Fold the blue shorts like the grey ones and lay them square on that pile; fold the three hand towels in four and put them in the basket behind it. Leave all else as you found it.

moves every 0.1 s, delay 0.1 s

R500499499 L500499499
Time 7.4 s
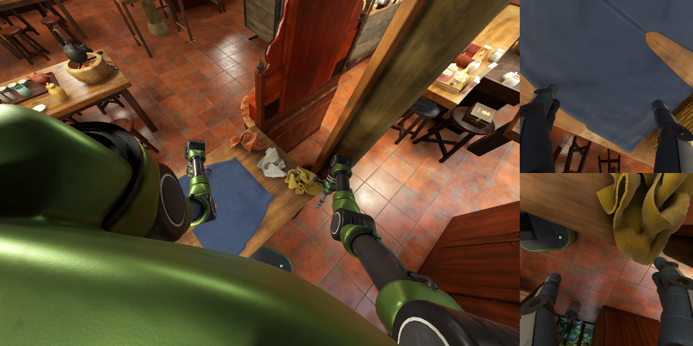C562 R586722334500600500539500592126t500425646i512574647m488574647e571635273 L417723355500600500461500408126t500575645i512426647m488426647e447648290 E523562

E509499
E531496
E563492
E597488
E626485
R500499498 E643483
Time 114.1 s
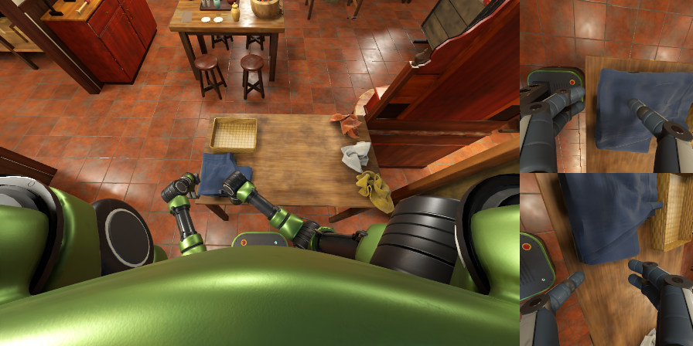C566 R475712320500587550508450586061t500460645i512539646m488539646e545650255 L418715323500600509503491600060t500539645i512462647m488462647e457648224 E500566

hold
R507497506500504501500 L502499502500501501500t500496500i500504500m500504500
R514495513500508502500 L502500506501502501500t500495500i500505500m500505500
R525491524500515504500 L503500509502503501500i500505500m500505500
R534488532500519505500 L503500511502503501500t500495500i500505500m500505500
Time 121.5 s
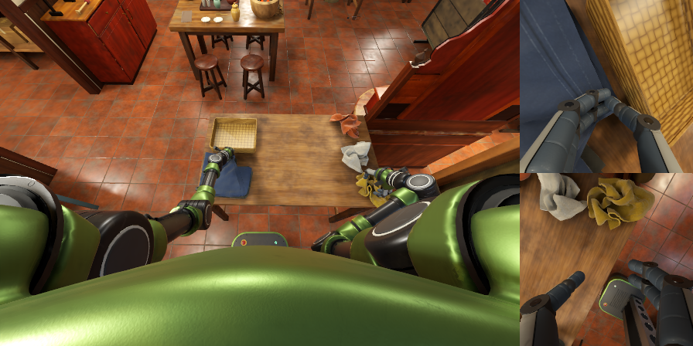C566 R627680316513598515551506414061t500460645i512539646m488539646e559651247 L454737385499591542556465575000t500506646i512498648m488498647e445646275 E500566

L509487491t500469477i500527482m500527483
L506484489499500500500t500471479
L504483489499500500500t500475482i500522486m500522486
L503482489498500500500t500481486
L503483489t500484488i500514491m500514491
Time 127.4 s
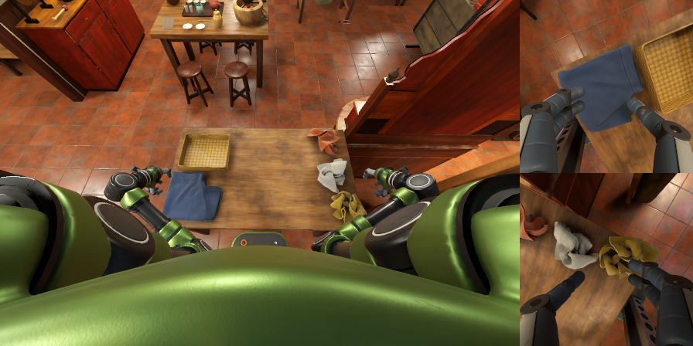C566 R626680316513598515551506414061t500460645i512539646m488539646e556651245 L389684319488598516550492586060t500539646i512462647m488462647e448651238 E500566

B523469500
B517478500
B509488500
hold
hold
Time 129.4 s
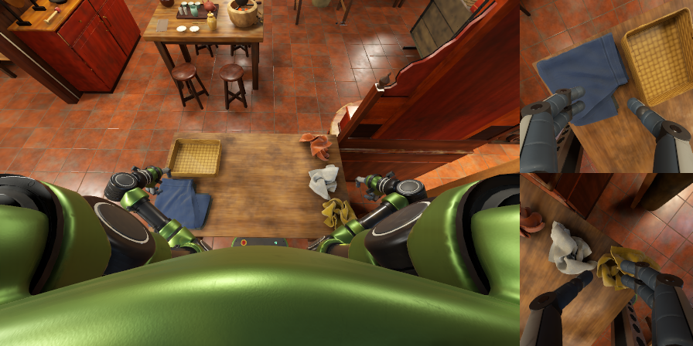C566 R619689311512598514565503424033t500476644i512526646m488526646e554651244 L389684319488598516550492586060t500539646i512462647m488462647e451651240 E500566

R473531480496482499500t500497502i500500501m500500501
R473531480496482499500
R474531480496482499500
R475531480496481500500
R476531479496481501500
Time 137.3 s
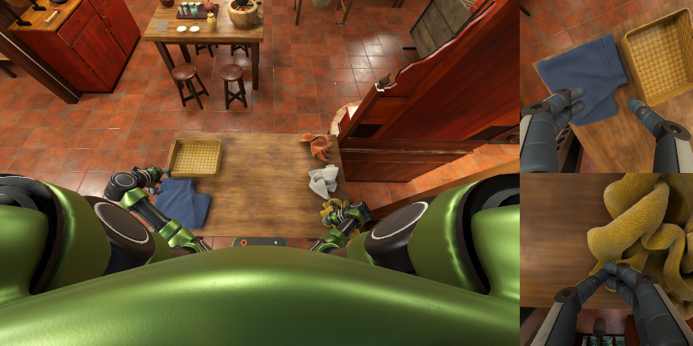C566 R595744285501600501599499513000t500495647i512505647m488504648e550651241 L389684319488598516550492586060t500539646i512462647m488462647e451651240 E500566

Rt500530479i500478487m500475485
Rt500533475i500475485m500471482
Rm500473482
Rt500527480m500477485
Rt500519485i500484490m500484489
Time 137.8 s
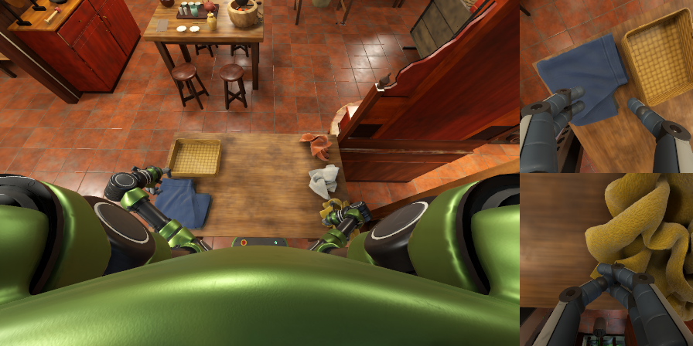C566 R594745285501600500599499513000t500510638i512495642m488490641e550651241 L389684319488598516550492586060t500539646i512462647m488462647e451651240 E500566

R500500499t500518487m500486491
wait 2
R499495500500502500500t500518486
R499489502501505499500
R498481503502508499500
R498475505502511498500
R498471505503512498500
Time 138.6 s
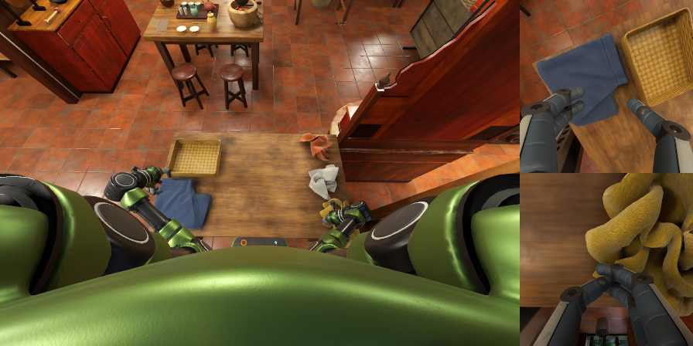C566 R594741286501600501600498508000t500510639i512495642m488491641e547651238 L389684319488598516550492586060t500539646i512462647m488462647e451651240 E500566

R497470506503513498500
R497469506503513498500
R497470506503513498500t500485507i500510505m500513506
R498474505503511498500
R498480503502508498500t500486506m500512505
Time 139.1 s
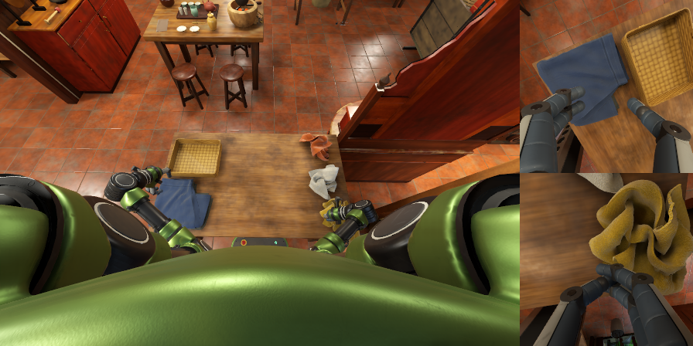C566 R593729289505600504599495489000t500507640i512497643m488493643e541649234 L389684319488598516550492586060t500539646i512462647m488462647e451651240 E500566

R500488502501505499500
Ri500508504m500510504
Rt500488504
hold
R500500499t500488504i500509504
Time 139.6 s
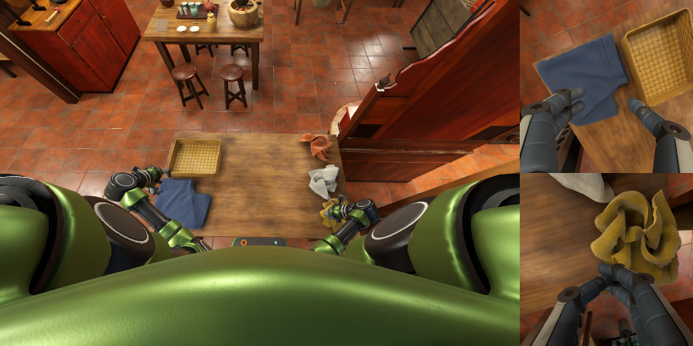C566 R593725290507600505598494483000t500505640i512496643m488494643e540649233 L389684319488598516550492586060t500539646i512462647m488462647e451651240 E500566

Rm500511505
Ri500510505
Rt500489504
R500500499
Rt500489504
Rt500489504
hold
R500500499t500489503i500512506m500512506
Ri500512506
Ri500512506
Rt500491503i500512506
Rm500513506
Rt500491503
hold
Rt500488503i500515507m500515507
Rt500480503i500523507m500523507
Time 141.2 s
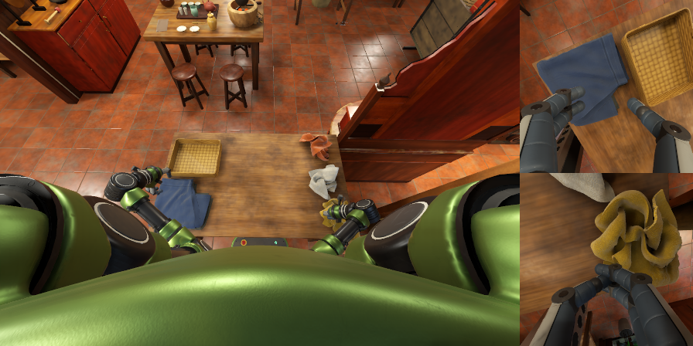C566 R593725290507600505598494483000t500503638i512493642m488491642e540649233 L389684319488598516550492586060t500539646i512462647m488462647e451651240 E500566

Rt500471503i500528507m500532507
Rt500469504i500528507m500531507
hold
hold
Rt500482505i500526507m500525507
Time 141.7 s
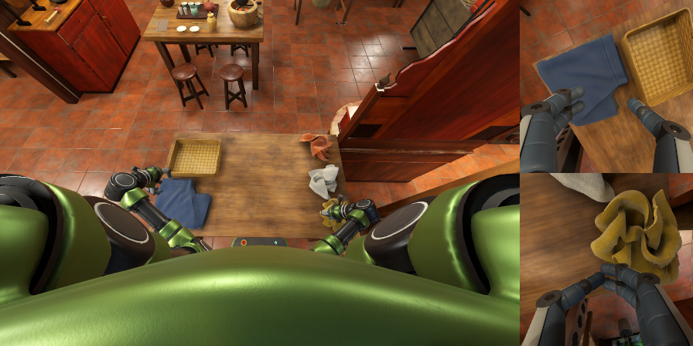C566 R593725290507600505598494483011t500481640i512509645m488509646e540649233 L389684319488598516550492586060t500539646i512462647m488462647e451651240 E500566

Rt500496502i500512501m500510501
Rt500500502i500506500
Rt500502502m500502499
Ri500500499m500500499
Rt500502501i500499499
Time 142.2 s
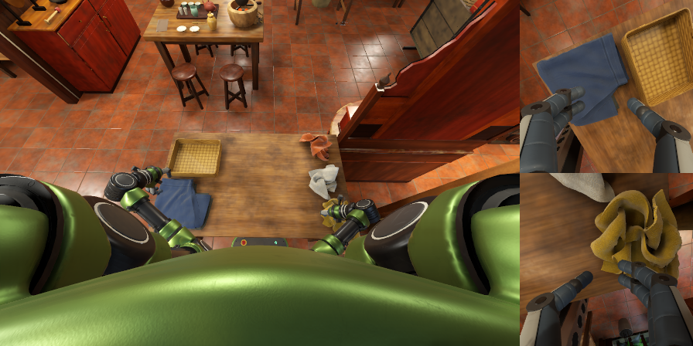C566 R593725290507600505598494483034t500473644i512524648m488524648e540649233 L389684319488598516550492586060t500539646i512462647m488462647e451651240 E500566

R500501498500501500500
R500503497500502501500
R500506494499504501500t500501501
R501509492499506502500m500500499
R501511491499507502500t500501501
R501512490499508503500t500501501i500499500
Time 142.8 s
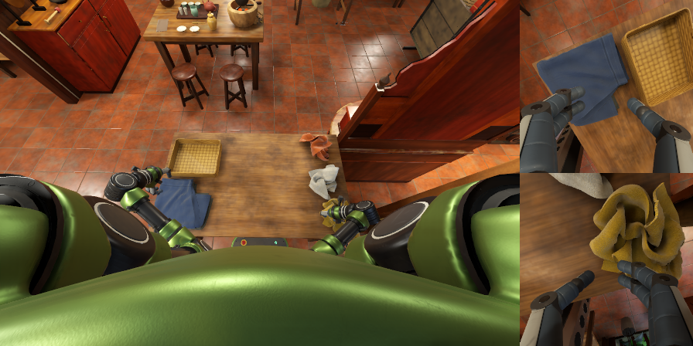C566 R593726288506600504598495480032t500475645i512524647m488523647e539649233 L389684319488598516550492586060t500539646i512462647m488462647e451651240 E500566

R502513490499508502500
R503513491499507502500
R503514492498506501500
R503514494498506500500
R504514494498506500500
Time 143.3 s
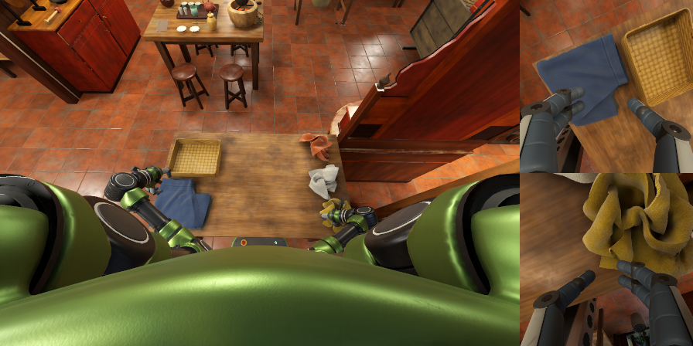C566 R593732285503600502595498470030t500475646i512523647m488523647e539649235 L389684319488598516550492586060t500539646i512462647m488462647e451651240 E500566

R505514494498505500500
R505513495498504500500
R504510496499503499500
R502507497499503499500
hold
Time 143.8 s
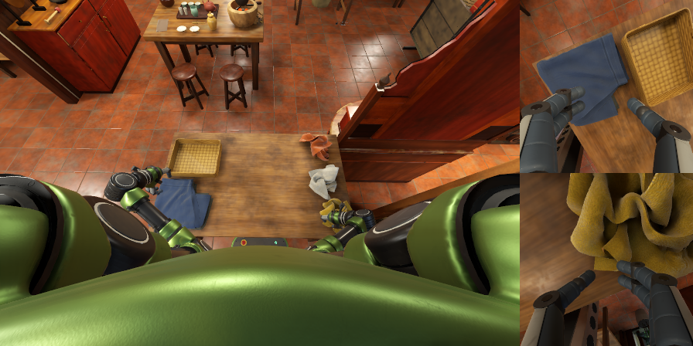C566 R595738283503600499593497463030t500476646i512523647m488523647e541649236 L389684319488598516550492586060t500539646i512462647m488462647e451651240 E500566

hold
hold
R500500500i500501500
R499500501t500493500i500508500m500507500
R497501501501500501500
R494502502501500502500
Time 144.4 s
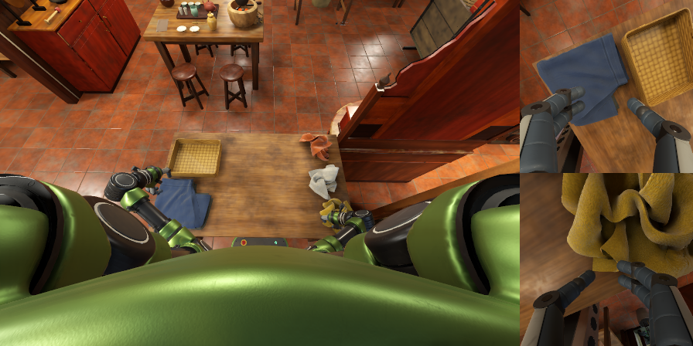C566 R595739283504600499592496462032t500475646i512524647m488524647e541649236 L389684319488598516550492586060t500539646i512462647m488462647e451651240 E500566

R491504503
R490504504501499502500
R489505505501499502500
R491506504501500502500
R493508503
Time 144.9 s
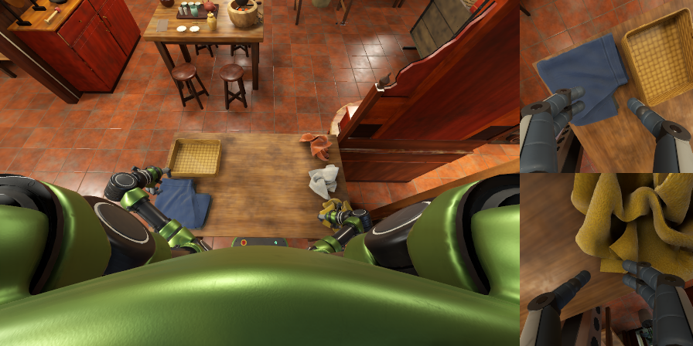C566 R592740284501600500593499462045t500469646i512531647m488530647e541649236 L389684319488598516550492586060t500539646i512462647m488462647e451651240 E500566

R496508501500500501500
R498507501
hold
hold
R500501499
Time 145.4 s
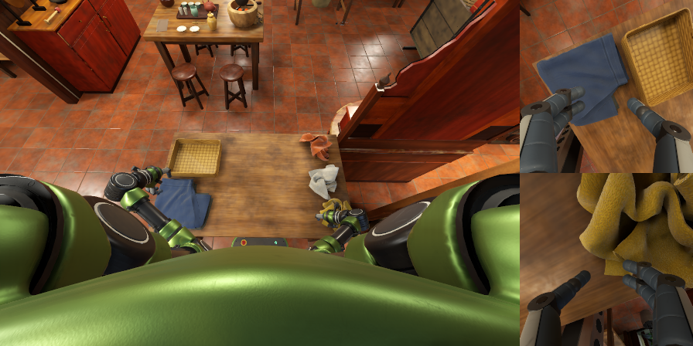C566 R590743285500600500593500462045t500469646i512531647m488530647e542650236 L389684319488598516550492586060t500539646i512462647m488462647e451651240 E500566

Ri500499500
Ri500499499
hold
R500501499
R500503499i500499500
R500504499
R500505499
R500505499
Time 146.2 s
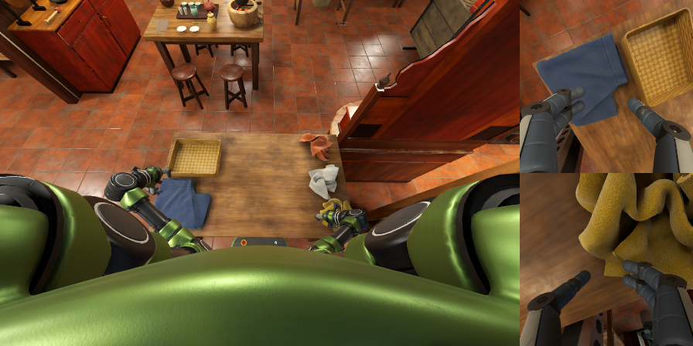C566 R590744285500600500593500462045t500469646i512531646m488530647e542650236 L389684319488598516550492586060t500539646i512462647m488462647e451651240 E500566

R500500499i500499501
Ri500499501
hold
Ri500499501
hold
hold
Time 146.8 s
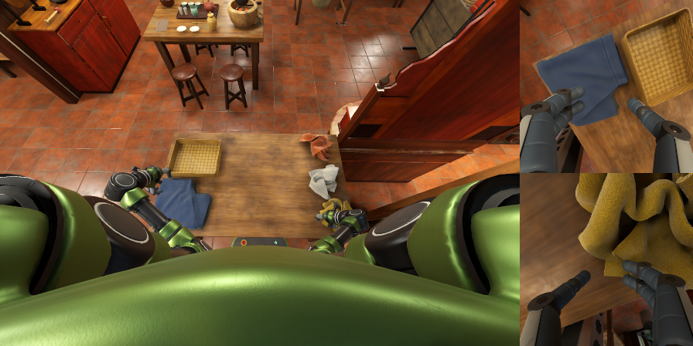C566 R590743285500600500593500462044t500469646i512530647m488530647e542650236 L389684319488598516550492586060t500539646i512462647m488462647e451651240 E500566

hold
R497501500
R494501500
R489501499
R485501499
R482501499
R481501499501500501500
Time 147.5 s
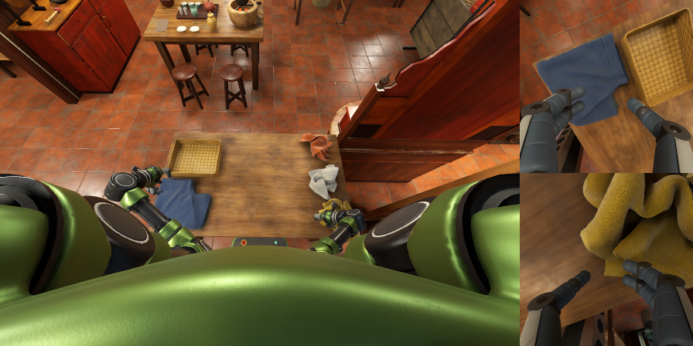C566 R586743285501600500593499462045t500469646i512531647m488530647e540649233 L389684319488598516550492586060t500539646i512462647m488462647e451651240 E500566

R481501499
R481501499
R481501499
R481501499
R481501499i500498500
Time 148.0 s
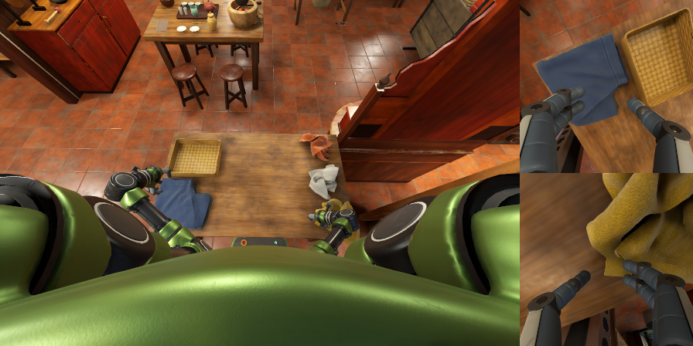C566 R579743285500600500593500462045t500469646i512531647m488530647e537648230 L389684319488598516550492586060t500539646i512462647m488462647e451651240 E500566

R481501499
R481501499500500501500
R482501499i500498499
R484501499
R487501499
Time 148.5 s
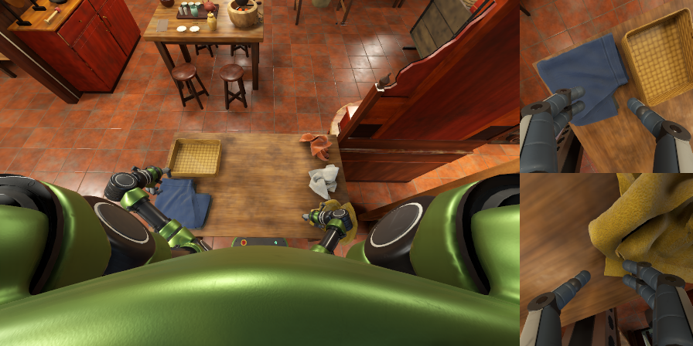C566 R571743285500600500593500462044t500469646i512530646m488530647e535646224 L389684319488598516550492586060t500539646i512462647m488462647e451651240 E500566

Ri500498500
hold
hold
R499501499
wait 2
R501496500
R503491502
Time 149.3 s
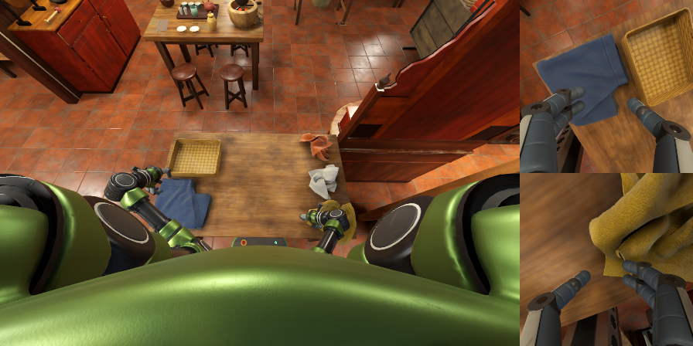C566 R569743285500600500593500462044t500469646i512530646m488530647e535646222 L389684319488598516550492586060t500539646i512462647m488462647e451651240 E500566

R506484503i500499501
R508479505
R510476508
R510476510i500501500
R509479510
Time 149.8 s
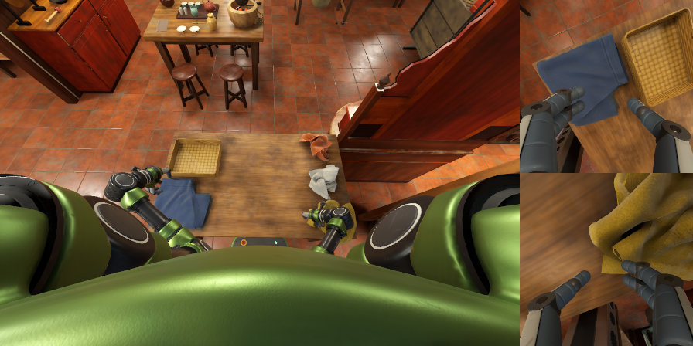C566 R571737286499600500593501462044t500469646i512529647m488530647e535646222 L389684319488598516550492586060t500539646i512462647m488462647e451651240 E500566

R507484508
R504490504
hold
hold
hold
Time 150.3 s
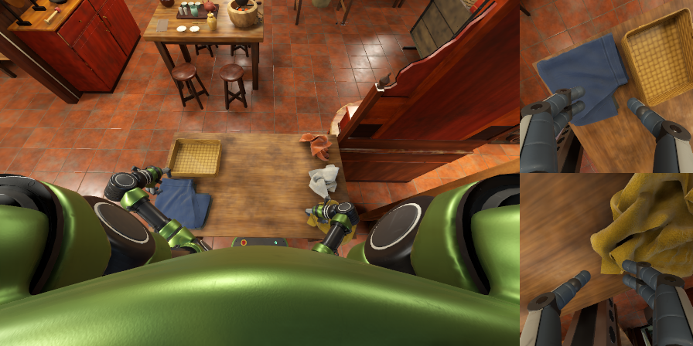C566 R574731289499600500593501462044t500469646i512530647m488530647e536646223 L389684319488598516550492586060t500539646i512462647m488462647e451651240 E500566

hold
R499501499500497500500
R498502498500494500500
R496504497500488500500
R495505495500484500500
R493506494499482500500
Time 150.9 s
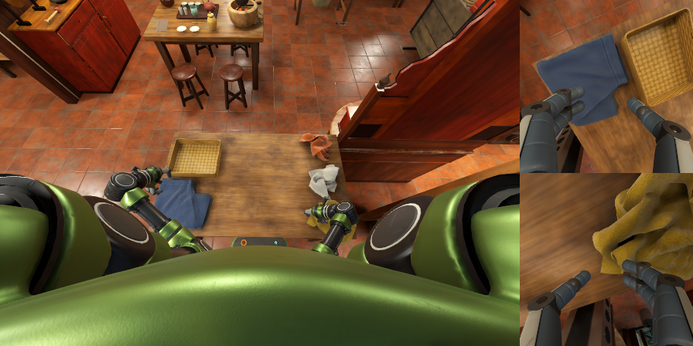C566 R573732289500600500596500472044t500469646i512530647m488530647e537646223 L389684319488598516550492586060t500539646i512462647m488462647e451651240 E500566

R492506494499481500500
R493506494500480500500
R493506494500480500500
R493506493500480500500
R492506493500480500500
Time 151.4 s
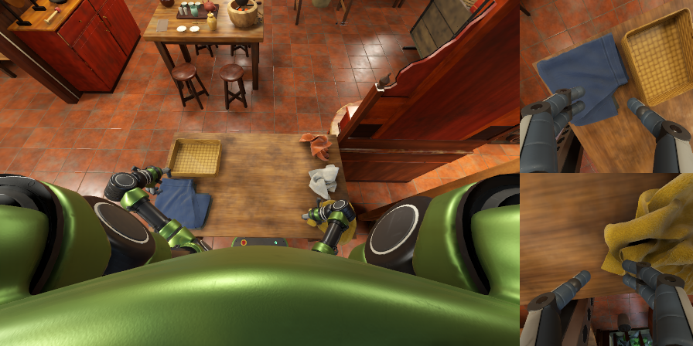C566 R570734287500600500600500497044t500469646i512530647m488530647e539647223 L389684319488598516550492586060t500539646i512462647m488462647e451651240 E500566

R493506494500480500500
R493506494500481500500
R494507495500482500500
R493508494500484500500
R494511495500489500500
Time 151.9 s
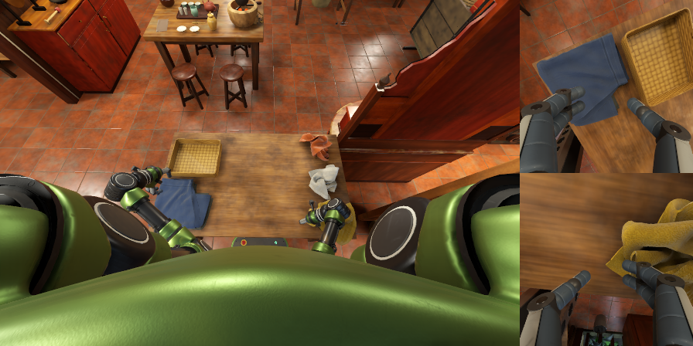C566 R567737284500600500597500524044t500469646i512530647m488530647e541647222 L389684319488598516550492586060t500539646i512462647m488462647e451651240 E500566

R495515495
R496515495
R497513496
hold
hold
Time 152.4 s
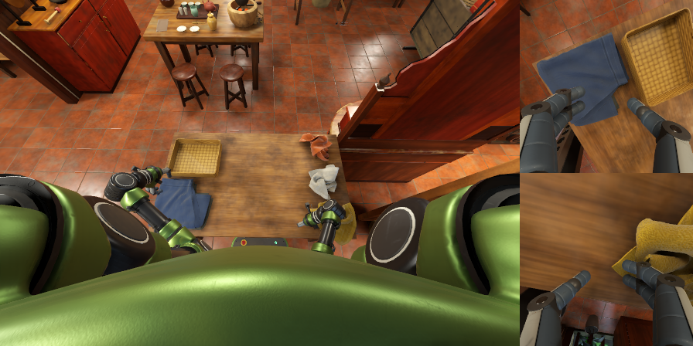C566 R565743283500600500595500531044t500469646i512530647m488530647e543647222 L389684319488598516550492586060t500539646i512462647m488462647e451651240 E500566

R500501499
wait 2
R500501499
R500502499
R500503499500499500500
R500504500
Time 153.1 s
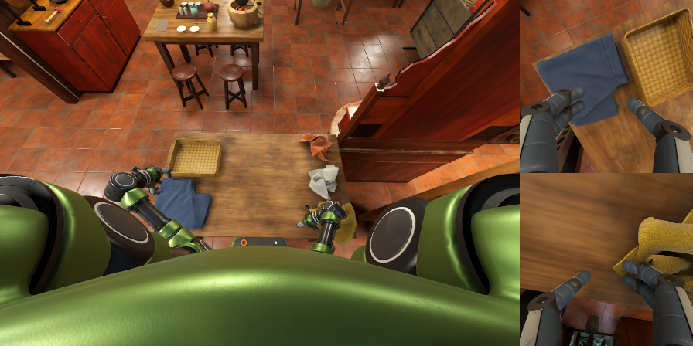C566 R565744282500600500595500531044t500469646i512530647m488530647e543647223 L389684319488598516550492586060t500539646i512462647m488462647e451651240 E500566

R500505500
R500505499
R500505499
R500505499
R500505499
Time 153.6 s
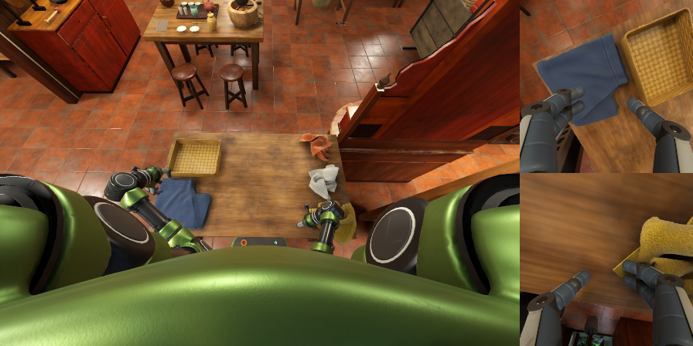C566 R565745283500600500595500532044t500469646i512530647m488530646e543648223 L389684319488598516550492586060t500539646i512462647m488462647e451651240 E500566

R500499499
hold
hold
hold
hold
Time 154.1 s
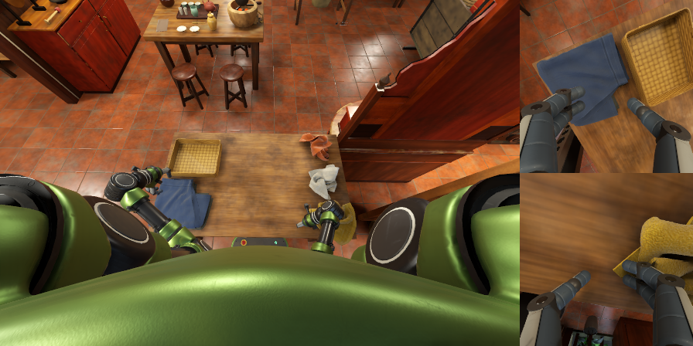C566 R565745282501600500595500532044t500469646i512530647m488530646e543648223 L389684319488598516550492586060t500539646i512462647m488462647e451651240 E500566

Rm500501501
R498500500
R495501503
R490501507
R485501511
R481501513
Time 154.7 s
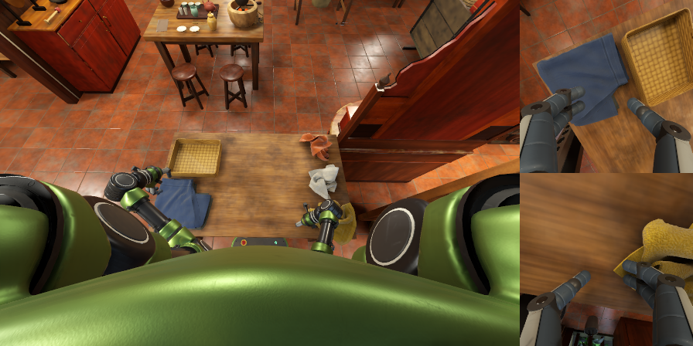C566 R563745284501600499595500532045t500469646i512531647m488531647e544648223 L389684319488598516550492586060t500539646i512462647m488462647e451651241 E500566

R478501514
R477501514501500501500m500499500
R477501515
R477501515m500499499
R477501515
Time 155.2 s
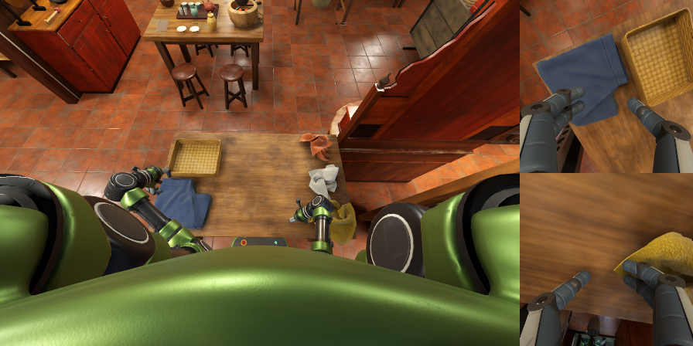C566 R554745290501600500595499532045t500469646i512531647m488531647e549648222 L389684319488598516550492586060t500539646i512462647m488462647e451651241 E500566

R476501514
R476501513
R475501512i500500499
R475501511
R474501510500501501500
